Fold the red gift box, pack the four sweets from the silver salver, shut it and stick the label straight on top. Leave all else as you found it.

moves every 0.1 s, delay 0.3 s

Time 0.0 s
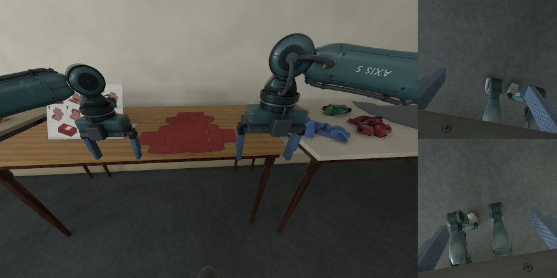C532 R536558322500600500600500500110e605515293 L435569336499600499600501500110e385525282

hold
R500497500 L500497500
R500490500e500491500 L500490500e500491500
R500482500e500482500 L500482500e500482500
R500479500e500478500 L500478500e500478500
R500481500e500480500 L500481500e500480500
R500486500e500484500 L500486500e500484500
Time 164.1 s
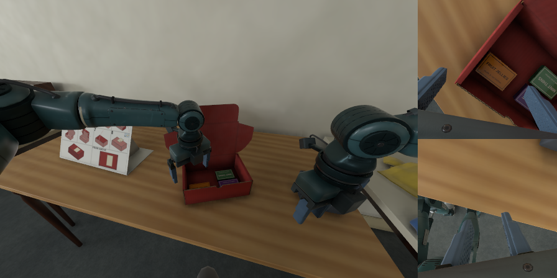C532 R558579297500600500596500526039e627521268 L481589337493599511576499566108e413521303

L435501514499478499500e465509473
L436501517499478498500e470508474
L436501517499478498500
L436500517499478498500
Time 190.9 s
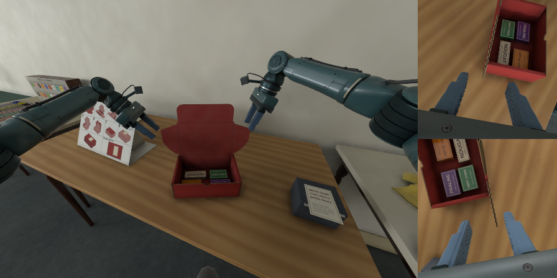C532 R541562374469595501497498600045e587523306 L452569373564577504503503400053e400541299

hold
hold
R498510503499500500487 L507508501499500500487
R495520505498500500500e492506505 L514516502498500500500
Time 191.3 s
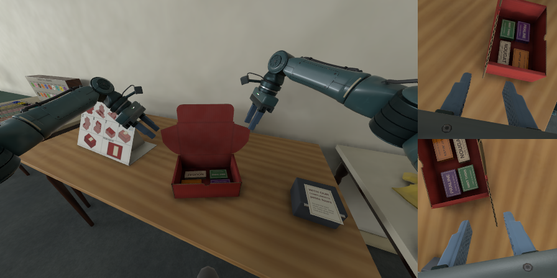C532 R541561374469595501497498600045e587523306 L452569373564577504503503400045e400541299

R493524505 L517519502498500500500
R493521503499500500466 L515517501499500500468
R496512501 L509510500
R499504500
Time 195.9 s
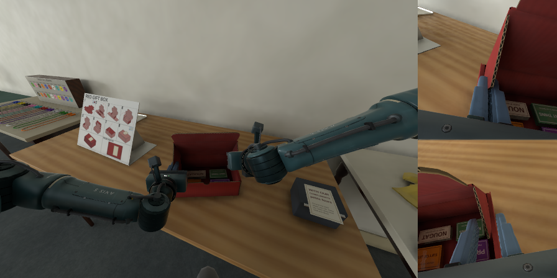C532 R529578347497562579600496507025e598506293 L473589351500524597600502500002e400554299

R500468484471480488540e505504499
R495470490474472487540
R491474499479466488536
R488479506484463490500
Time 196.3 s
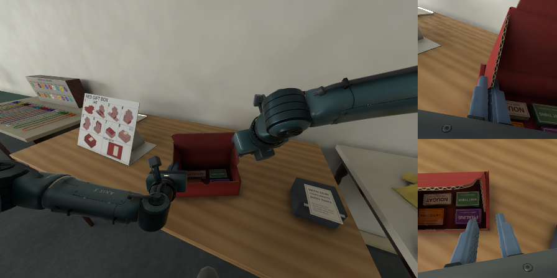C532 R531562336497587549595488528029e603502286 L472589351499524597600502500002e400555299

R487482510487461492500
R486482511488460492500e471502519
R479485515491462492500e461499520
R467490519495465493500e451500521
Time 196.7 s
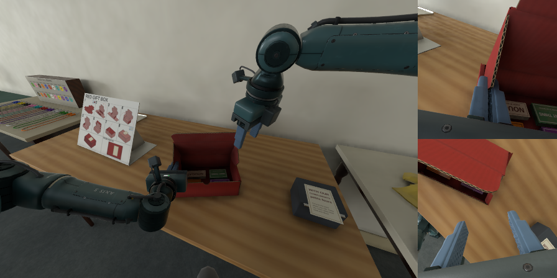C532 R526551336495598519565489575065e595503293 L472589351499524597600503500002e400554299

R458499523500474495500e448503518
R451507525506484497500e449504513
R448510525509491499500e450505509
R448510525510493500500e451507506
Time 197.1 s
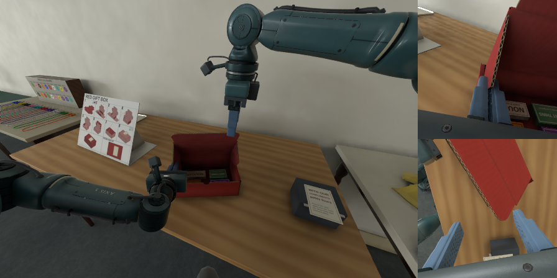C532 R515546343500600505515496599070e575504301 L473589351499524597600503500002e401555299

R456509521509494500500e458508503
R468507516507496500500e469507501
R479508512505498501500e481506501
R488510510
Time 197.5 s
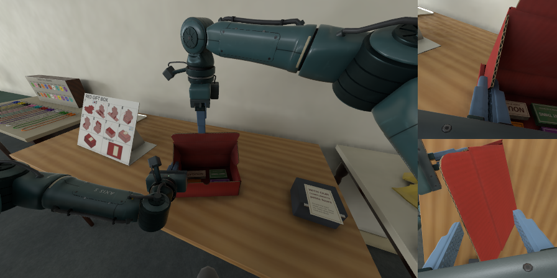C532 R493550353500599515500485599071e553507304 L472589351499524597600502500002e400555299

hold
hold
R495510509505502503500
R498508508
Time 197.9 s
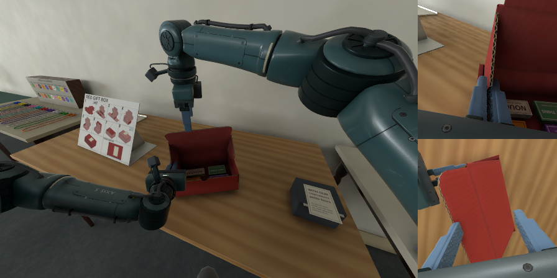C532 R487549355502599517495483598072e547508305 L471589353497524597600501503004e400555299

R502506508
R504503508
R505500507
R504497507
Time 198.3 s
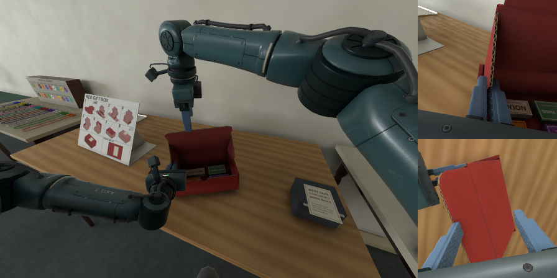C532 R488549355502598517495483598071e549507305 L471589352497524597600501503004e400555299

R503495506
R503495504 L501500499
hold
hold
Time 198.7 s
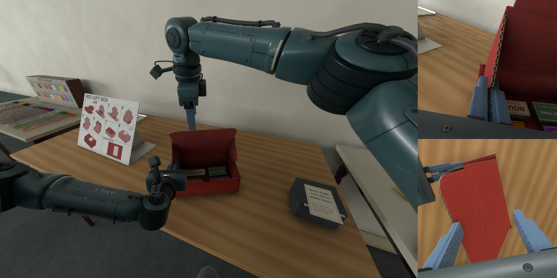C532 R490548357500598519496481598070e551507304 L472589352499524597600503501003e401555299

hold
R489515500500499500500
R480529499500498500500
R485526496 L500500500500500499500
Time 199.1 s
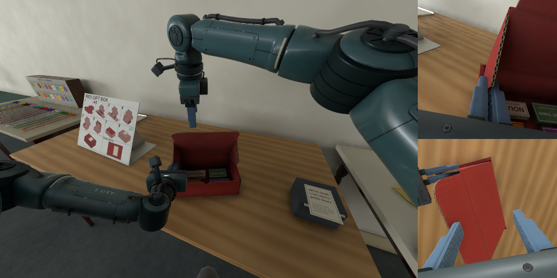C532 R490547357500598521497479598070e552506304 L473589351499524597600503500002e401554299

R496515492e504500501
R500512491500500500503 L500500500
R501515491500500500503
R501520490
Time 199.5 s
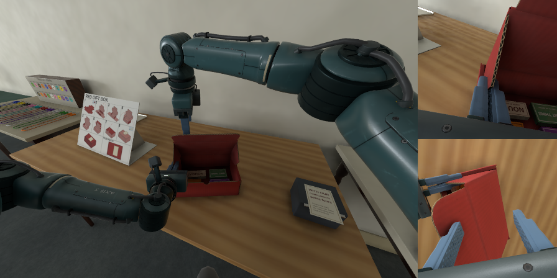C532 R485555356499598521495479598069e550510305 L473589351499524597600502500002e401555299

R501521490
R500521492
R500521495
R500521500
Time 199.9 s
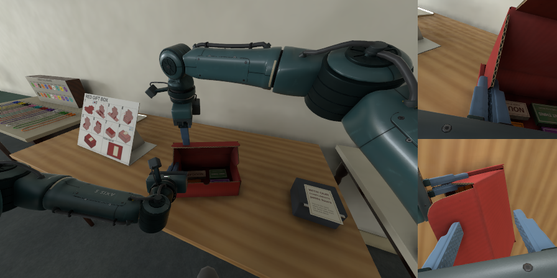C532 R485562352499598521496479598071e553511306 L473589351499524597600502500002e401555299

R500519505
R500517509
R501514511e496506502
R501510510
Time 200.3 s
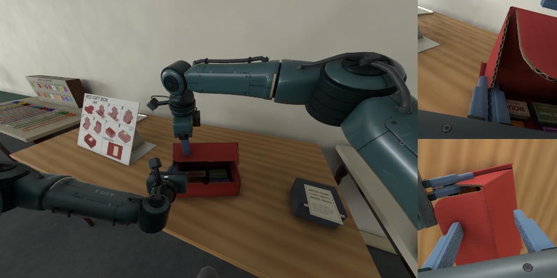C532 R485568351499598521496479598071e554513308 L473590351500525597600502500002e401555299

R501507508501500500487
R501502499
R501497490499500500500
R501495488487500499500
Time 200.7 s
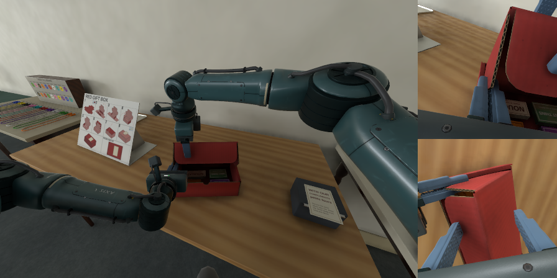C532 R485573355499598520496480598072e552516309 L473589351499526597600502500002e400554299

R501497491475500498503
R501499493475500499500
R501499494482500500500 L500500499501500500540
R500500495490500500500 L499499500501499500540
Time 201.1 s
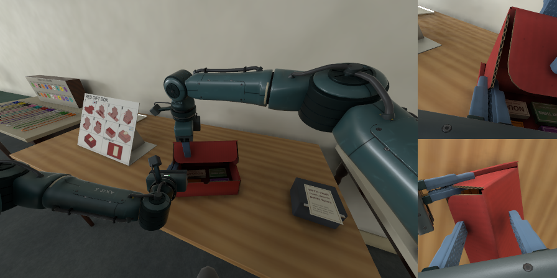C532 R485572351500600507495493600059e548519309 L472589352499525597600502501002e401555299

R500501498 L498501500499499499540
L499504490491499498533
L499506480482501496500
L491505481479507493500
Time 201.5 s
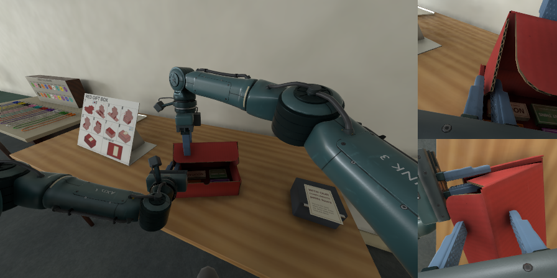C532 R485572349501599484495516599062e542524309 L472589352498525597600502501020e401555299

L481503487480513490500
L476501494482516487500
L475499499485517486500e455492438
L473498501487518487460e466496441
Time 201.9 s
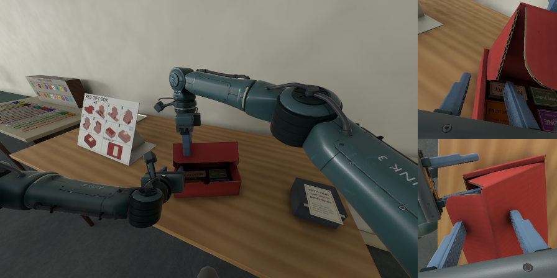C532 R485572349501599484495516599063e542524309 L470591345504545589600496498049e394552294

L477501512487515488460
L485504529487509489460
L491508540486506491463e509498520
L492512547484505492500e518506534
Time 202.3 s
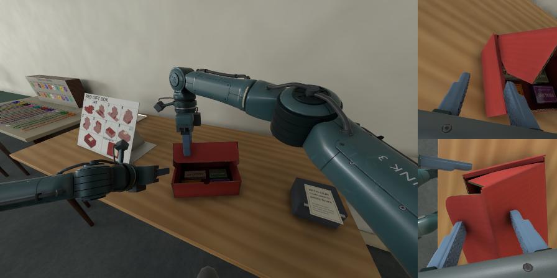C532 R485572349501599484495516599062e542523309 L458591345538562569592472475042e374546267

L493514552483505493500
L494513550485504493500
L495511544486503494500
L502512538486503495500
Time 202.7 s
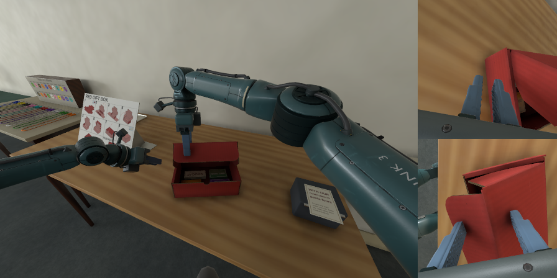C532 R485572349501599484495516599063e542523309 L453595363552570549585454475006e381547280

L517515531485502495500
L529517524484502496500
L542518512484501498500
L550517501485500499500
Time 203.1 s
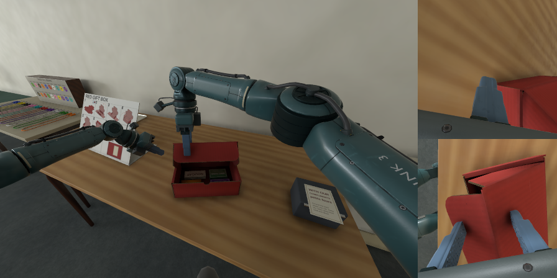C532 R485572349501599484495516599063e542523309 L453599381560573533580443481000e393552293

L542515494488499500500e533502515
L529511491491499500500
L515506494495499500500
L505503497498500500500
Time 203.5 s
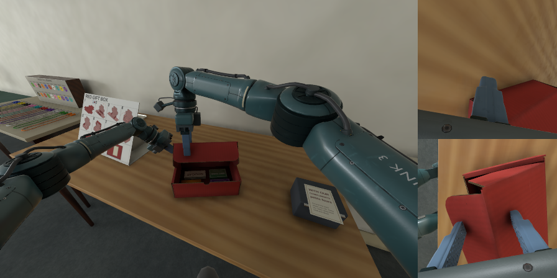C532 R485572349501599484495516599063e542523309 L473607386564576512577436496000e418556308

hold
hold
R500502498502500500500 L500500495498500500500
R500504496504501500500 L500500490496501500500
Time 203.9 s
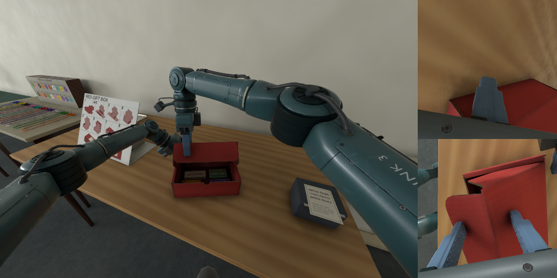C532 R485572349501599484495516599063e542523309 L478609383564576507577436500000e421556309

R500506495505501500500e513493501 L499500489497501500500
R500508495506500500500e513492500 L499500491498500500500
R500509496508500500500 L500500493
R500510497511500501495 L501500496499500500500
